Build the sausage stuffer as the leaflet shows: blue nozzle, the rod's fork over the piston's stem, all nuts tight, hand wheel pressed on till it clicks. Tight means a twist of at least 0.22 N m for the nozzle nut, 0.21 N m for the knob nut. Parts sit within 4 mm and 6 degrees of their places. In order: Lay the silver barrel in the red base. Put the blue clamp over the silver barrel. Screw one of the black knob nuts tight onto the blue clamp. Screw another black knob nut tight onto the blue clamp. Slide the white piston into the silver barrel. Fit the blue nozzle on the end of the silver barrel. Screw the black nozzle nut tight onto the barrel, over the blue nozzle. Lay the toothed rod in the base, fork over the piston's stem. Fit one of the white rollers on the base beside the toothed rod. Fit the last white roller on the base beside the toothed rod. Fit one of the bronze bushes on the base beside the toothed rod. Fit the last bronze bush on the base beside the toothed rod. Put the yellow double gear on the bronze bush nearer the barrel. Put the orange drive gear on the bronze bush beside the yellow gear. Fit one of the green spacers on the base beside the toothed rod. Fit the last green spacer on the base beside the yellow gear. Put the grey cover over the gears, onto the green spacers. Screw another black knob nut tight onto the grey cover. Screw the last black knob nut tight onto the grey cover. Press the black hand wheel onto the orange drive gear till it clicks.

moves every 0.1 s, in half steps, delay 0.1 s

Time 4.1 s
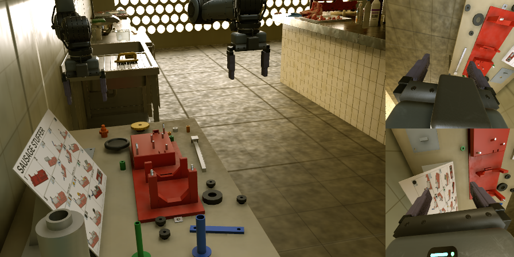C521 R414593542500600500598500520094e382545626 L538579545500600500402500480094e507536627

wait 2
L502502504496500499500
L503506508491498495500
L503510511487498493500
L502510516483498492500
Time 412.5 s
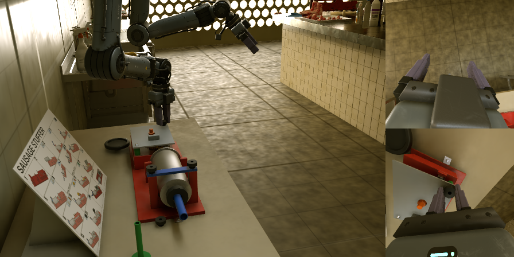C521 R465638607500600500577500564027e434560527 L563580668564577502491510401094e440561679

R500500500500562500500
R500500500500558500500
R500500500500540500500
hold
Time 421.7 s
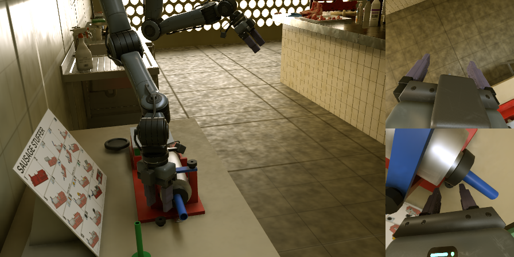C521 R470650480500600500583499445045e445555555 L568580671562577485465510407094e453561713

R500540500
R500538500
R500532500
R500522500
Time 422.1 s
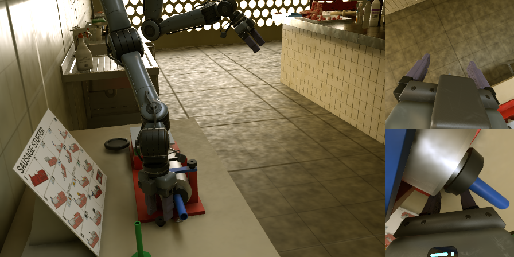C521 R470660480500600500583500445045e447552549 L568580671562577485465510407094e453561713

R500510500
hold
R500500500
R500500500501500501469
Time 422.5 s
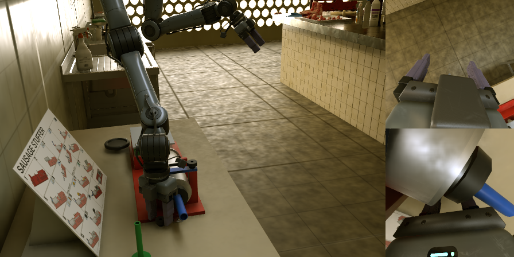C521 R470661480500600500583499445045e447551548 L568580671562577485465510407094e453561713

hold
hold
hold
hold
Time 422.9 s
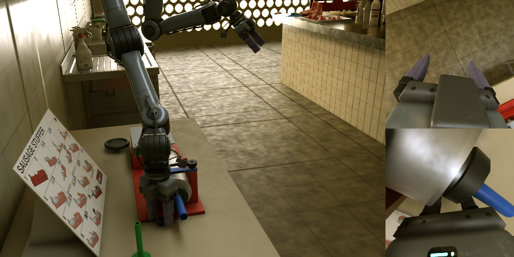C521 R471661480500600500583500445029e447551547 L568580671562577485465510407094e453561713

hold
hold
hold
R500484500
R498464496499496501500
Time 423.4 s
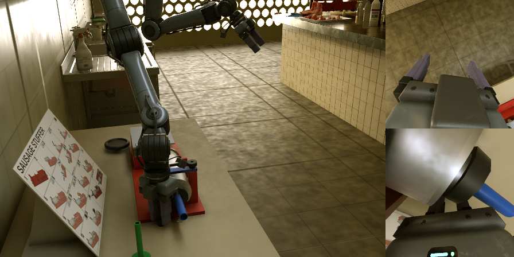C521 R470659480500600500583500444028e447552548 L568580671562577485465510407094e453561713

R495450479494480503500
R490442458489462506500
R488442442483448509500
R487448438479440511500
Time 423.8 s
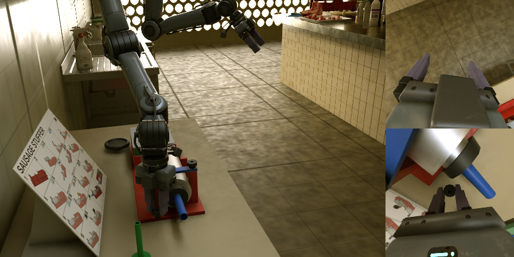C521 R469647471496600491595501468028e441555553 L568580671562577485465510407094e453561712

R487452438479436511500
R490452441481436512500
R497452448482438513500
R501454455483438515500
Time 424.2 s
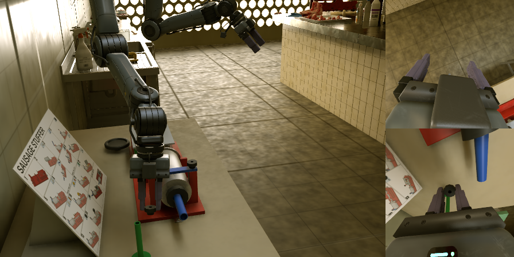C521 R467635458496596472597510521028e432556550 L568580671562577485465510407094e453561712

R505456463485438516500
R509456470486438517500
R515458478488436519500
R517462485488436519500
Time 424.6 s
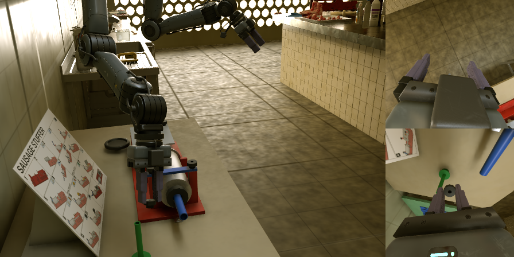C521 R470626452499592461573527562028e423555547 L568580671562577485465510407094e453561712

R518464492489438520500
R520466499488438522500
R523470505489438523500
R523476513492438523500
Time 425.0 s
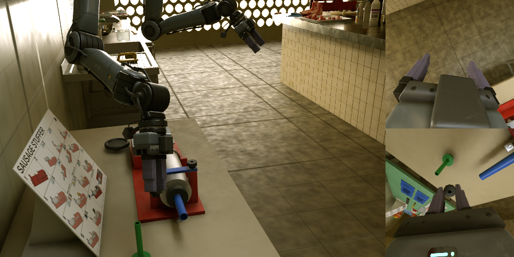C521 R474619452504589454531543585028e414553544 L568580671562577485465510407094e453561712

R525478518492440523500
R523482525491440524500
R524484530492438523500
R522486535494438524500
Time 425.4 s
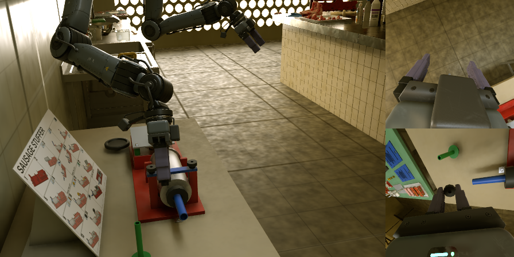C521 R479615458510587451481550585028e406549540 L568580671562577485465510407094e453561712

R520490540495440526500
R517494546495440526500
R516498550495440526500
R513502556495440526500
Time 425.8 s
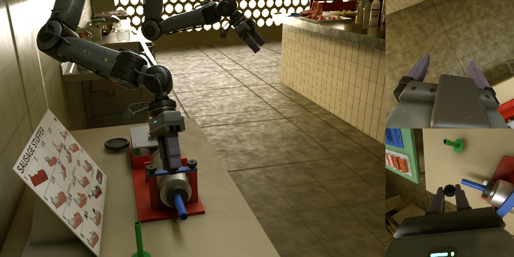C521 R483614469515587453436545563028e399544535 L568580671562577485465510407094e453561712

R510504562496440524500
R508506565496440524500
R503508566498440526500
R499508568498440526500
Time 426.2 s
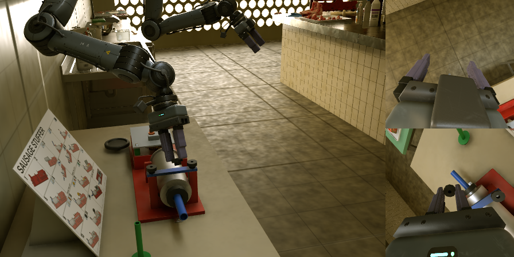C521 R484615484519589458408531524028e394538530 L568580671562577485465510407094e453561712

R495508572499440524500
R490510575499440524500
R485512577501440523500e488476483
R483512580501440523500e490478485
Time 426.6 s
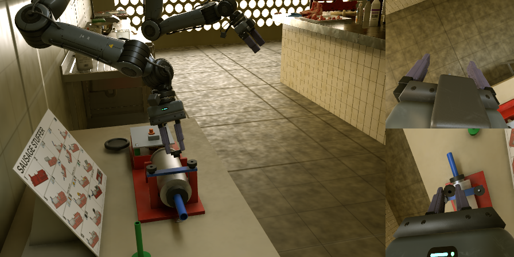C521 R482617498520592465402515484028e391532525 L568580671562577485465510407094e453561713

R477514583501440523500e494478483
R473512581504440523500
R467512582505440521500
R463510583506442520500
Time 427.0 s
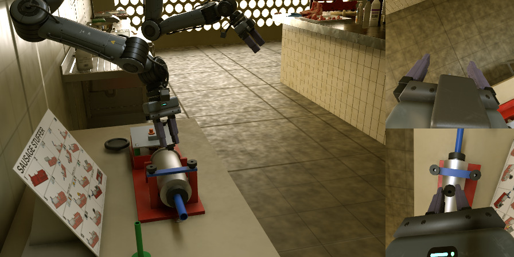C521 R476620517518595475419500442028e390527521 L568580671562577485465510407094e453561713

R460508580508444518500
R459506579508446518500
R456504574509448517500
R453502571510450515500e497490494
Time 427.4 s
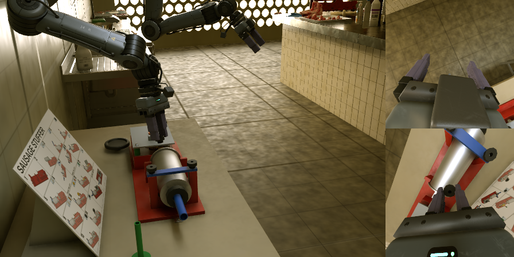C521 R466621534513598487450495413028e390523518 L568580671562577485465510407094e453561713

R450500568508452515500
R450500568509452514500
R450498565507452513500
R450500562506452511500
